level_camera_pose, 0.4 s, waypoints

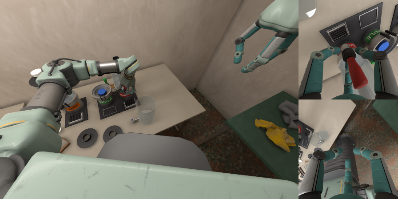R 286 174 256, 0 100 0, 50 0 -87, 32, tips 0 -24 147, 21 12 146, -21 12 146. L -160 521 462, -29 95 14, -81 -17 -57, 43, tips 0 29 146, 25 -15 146, -25 -15 147. Base. Camera 1527, 0 81 59, 100 0 0
R571544314500600500550500413032t500500500i500500500m500500500 L460630365471595514419483443043t500500500i500500500m500500500 B500500500

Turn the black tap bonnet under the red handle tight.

R572544314500600500550500413032m501501499 L460630365471594515419484443029t500492500i495503501m507504500
